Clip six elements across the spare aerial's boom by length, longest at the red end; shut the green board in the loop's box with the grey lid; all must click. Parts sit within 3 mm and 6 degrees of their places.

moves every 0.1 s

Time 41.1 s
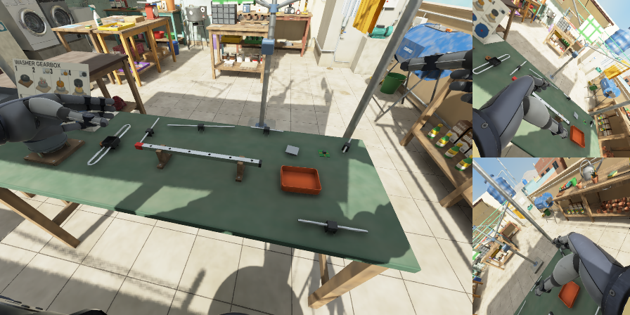C543 R572520321469532589595511530096t515488623i521606624m504606625r487607622l472604602e632527243 L435546334589531535541483411096t515512623i521394624m504394625r487393622l472396602e379598263

hold
R500498500 L500498500
R500494500e500494500 L500494500e500494500
R500488500e500488500 L500488500e501488500
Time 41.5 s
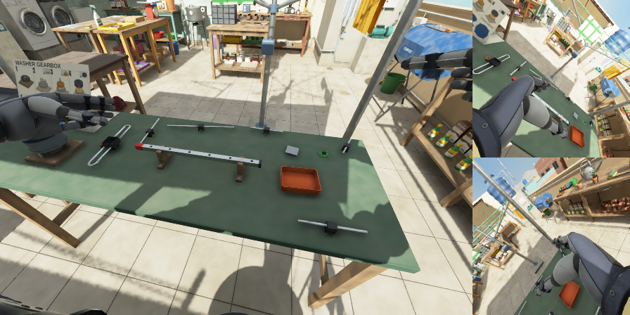C543 R572520321469532589595511530096t515488623i521606624m504606625r487607622l472604602e632528243 L435546334589531535541483411096t515512623i521394624m504394625r487393622l472396602e378599264

R500483499e500482500 L500483500e501483499
R500478499e500479500 L500478499e500479500
R500473500e499476500 L500473499e498474502
R500473500e499476501 L500472500e497472502
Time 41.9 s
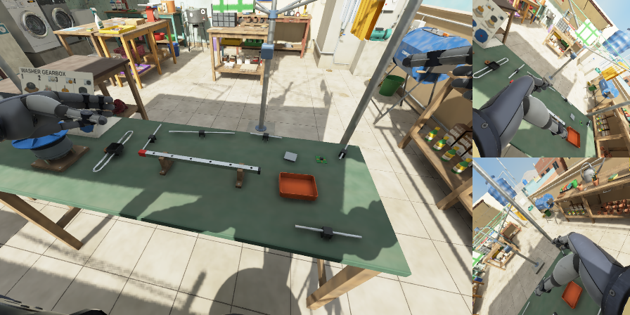C543 R572519321469532589595511530096t515488623i521606624m504606625r487607622l472604602e632528243 L435544333589530535541483411096t515512623i521394624m504394625r487393622l472396602e378599264

R500476500e500477500 L500476500e499476501
R500479500e500478500 L500479500e500479500
R500479500e500479500 L500479500e500480500
R500479500e500479500 L500478500e499478500
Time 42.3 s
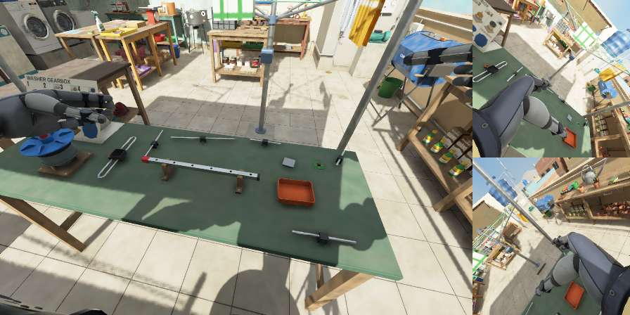C543 R572519321469532589595511530096t515488623i521606624m504606625r487607622l472604602e632527243 L435544334589531535541483411096t515512623i521394624m504394625r487393622l472396602e378598264

R500480500e500480500 L500480500e500480500
R500481500e500481500 L500482500e501482499
R500480500e500481500 L500481500e501481500
R500479500e500480500 L500479500e500479500
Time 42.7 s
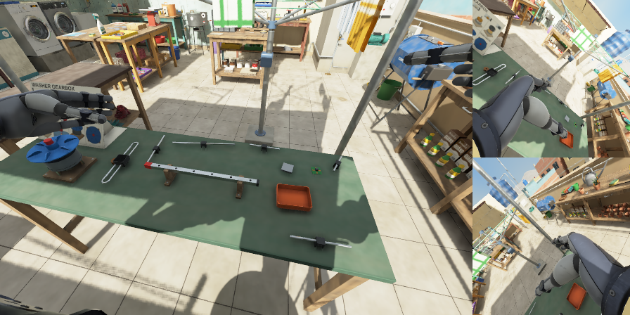C543 R572519321469532589595511530096t515488623i521606624m504606625r487607622l472604602e632527243 L435544334589531535541483411096t515512623i521394624m504394625r487393622l472396602e378598264

R500480500e500480500 L500479500e500479500
R500481500e500480499 L500480500e501480499
R500479500e500479499 L500479500e500480500
R500479499e500480499 L501480499e500480500
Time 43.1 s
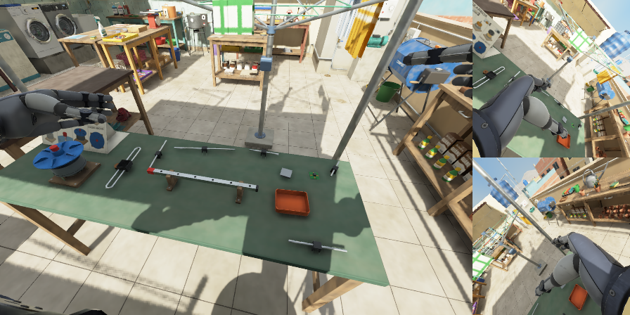C543 R571519321469532589595511530096t515488623i521606624m504606625r487607622l472604602e632527243 L435544334589531535541483411096t515512623i521394624m504394625r487393622l472396602e378598264

R500481499e500481500 L500481499e501481500
R501482500e501481500 L500482500e502482499
R501485500e501481499 L500484500e504485497
R500490500e501486499 L501490500e503490497
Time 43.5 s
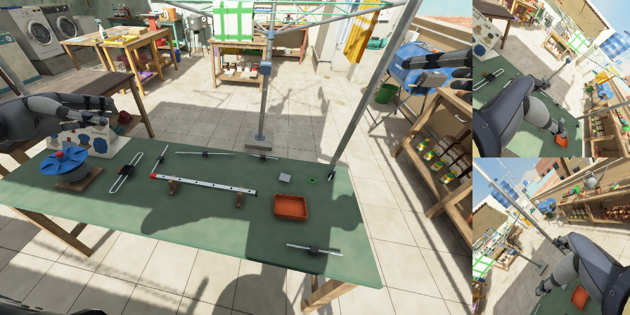C543 R572521321469532589595511529096t515488623i521606624m504606625r487607622l472604602e632528243 L435546333589531535541483410096t515512623i521394624m504394625r487393622l472396602e378599264

L500496500
hold
hold
hold
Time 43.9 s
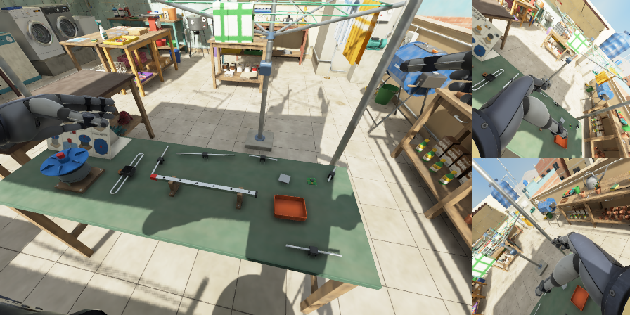C543 R572521321469533589595511530096t515488623i521606624m504606625r487607622l472604602e632527243 L435546334589531535541483411096t515512623i521394624m504394625r487393622l472396602e379599263

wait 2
Li499500500m500507500r500502500
Li497500500m500533494r500520501l501508504
Li495500500m501555473r501552487l503537506
Li495500500m502551457r502562458l507561486
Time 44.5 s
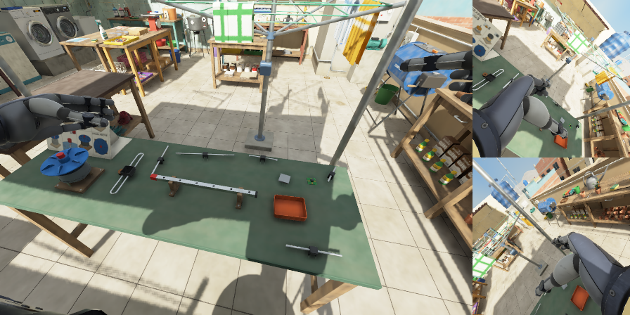C543 R572521321469532589595511530096t515488623i521606624m504606625r487607622l472604602e632527243 L435546334589531535541483411086t515512623i518395624m504428618r488418621l473408608e379599263

Lm502528460r502542447l506554460
Lr502515460l505527456
Lm501503492r501502486l501504473
Lm500501495r500500498l500500491
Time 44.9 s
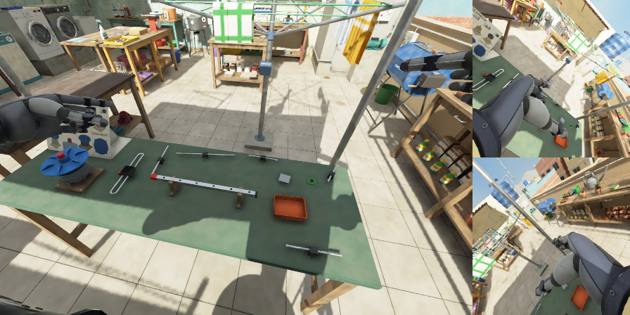C543 R572521321469532589595511530096t515488623i521606624m504606625r487607622l472604602e632527243 L435546334589531535541483411072t515512623i515395624m506456578r490460569l479462565e379599263

Lm500500496r500500498
Lr500500498l500500498
Lr500500498
L504503503500501501500t500493502i500513502r500500498l500499497
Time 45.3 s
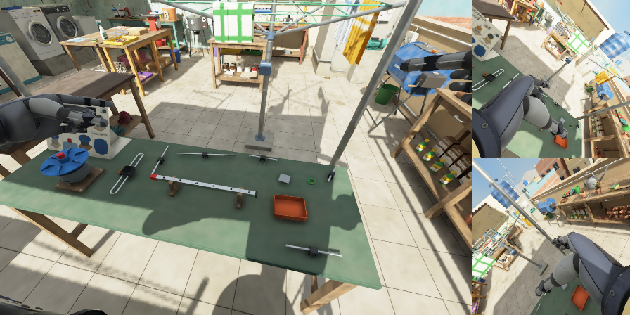C543 R572521321469532589595511530096t515488623i521606624m504606625r487607622l472604602e632527243 L435546334589531535541483410071t515512623i515395624m506456574r490460567l479461562e379599263

L511511509500503502500t500488502i500517502
L520519516499504503500t500489501i500515501
L528526521499506505500t500489500i500511500
L534530523500507506500t500491500i500511500
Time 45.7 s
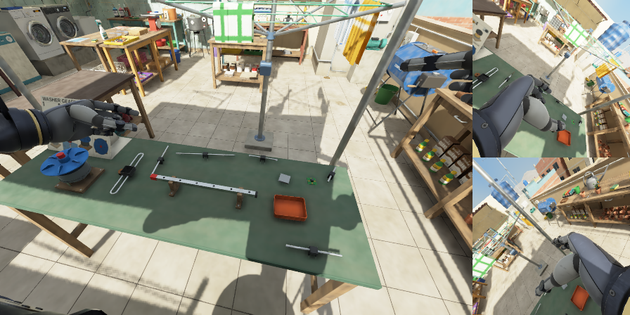C543 R572521321469532589595511529096t515488623i521606624m504606625r487607622l472604602e632527243 L444555341589536528535484408047t515498625i515415626m506456574r490460566l478461560e378598264

L536532522500506506500t500490500i500511500
L538531519500506505500t500490500i500511500
L539531516500506505500t500491500i500505500
L540531514500506506500t500491500i500504500
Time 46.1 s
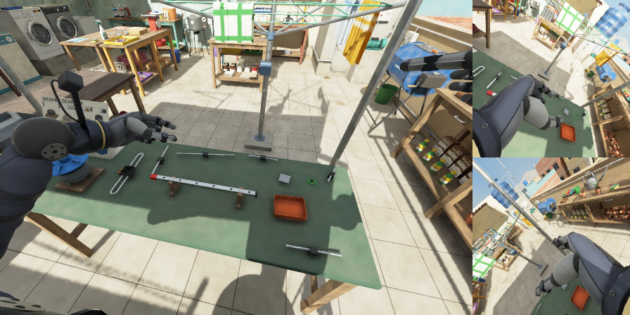C543 R572521321469532589595511529096t515488623i521606624m504606625r487607622l472604602e632527243 L461569348588543519527487405030t515486625i515426626m506456574r490460566l478461560e378594269

L541530513501506506500t500491500e513504526
L541530511501506505500t500493499i501512498m500500499r500499499l500500499e521514527
L542531508500506505500t500499500i500501500m500500501r500499500l501500500e526520525
L543530505500506505500t500499500m500500501e529521523
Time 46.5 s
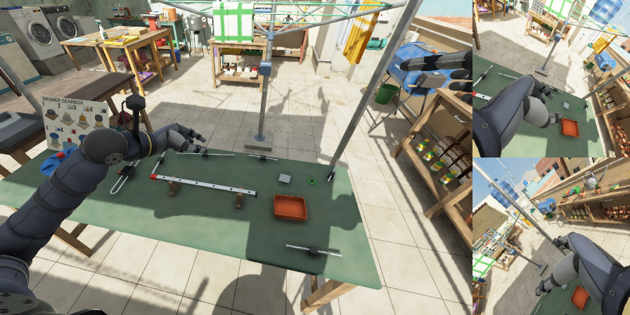C543 R572521321469533589595511529096t515488623i521606624m504606625r487607622l472604602e632527243 L478582352586550511519489403021t515480625i516431625m506457574r490460565l479461559e385598280

L544529502501506505500m500500501r500500501
L543530500501506505500
L543530498501505505500
L543530495501505505500
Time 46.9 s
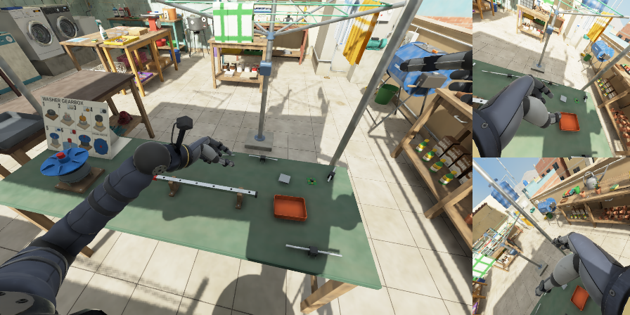C543 R572521321469532589595511529096t515488623i521606624m504606625r487607622l472604602e632527243 L497596352583556505512492401022t515479625i515428626m506456575r490460566l479461560e398607287

L542530493501506504500
L542531491501506504500
L541530489502505505500
L540530488502505505500
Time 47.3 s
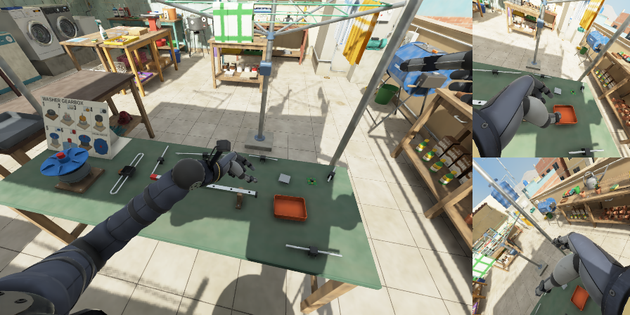C543 R572521321469532589595511529096t515488623i521606624m504606625r487607622l472604602e632527243 L515609347579562499504494400022t515479625i515428626m506456575r490460566l479461560e412615289

L540531486501505504500
L539531483501505504500e526513498
L537532481502505504500
L536532480502505504500
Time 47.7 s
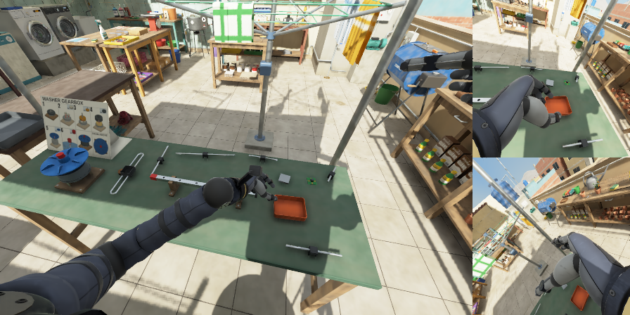C543 R572521321469532589595511529096t515488623i521606624m504606625r487607622l472604602e632527243 L531623340575566495496496400022t515479625i515428626m506456575r490460566l479461560e423621288

L535533479501505504500
L533533478501505504500
L532534476502505503500
L530535475502504503500e520510487
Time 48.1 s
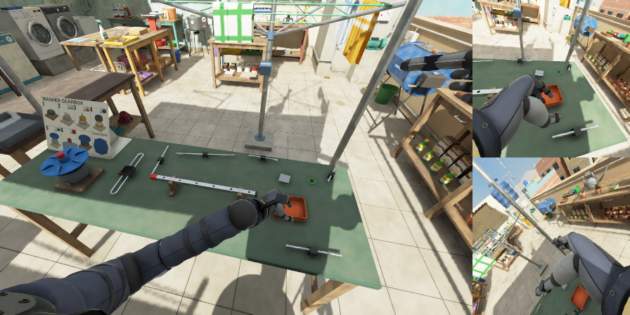C543 R572521321469532589595511529096t515488623i521606624m504606625r487607622l472604602e632527243 L545637330570570491489498401022t515479625i515428626m506456575r490460566l479461560e434626284

L528536475502504503500
L526537476501504503500
L524540476501504503500
L519539479502503503500
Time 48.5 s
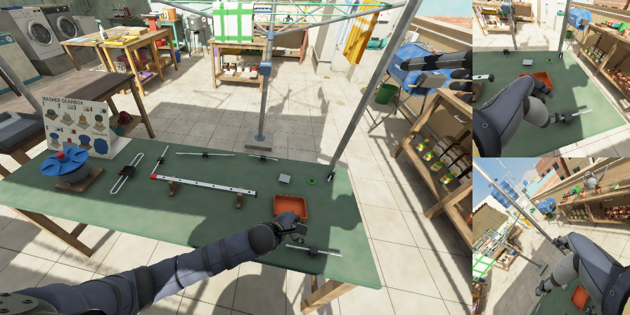C543 R572520321469532589595511529096t515488623i521606624m504606625r487607622l472604602e632527243 L556654320566574488483499401022t515479625i515428626m506456575r490460566l479461560e442630277

L513536484501502502500e510505487
L508529490e506503492
L503520496
L501511498
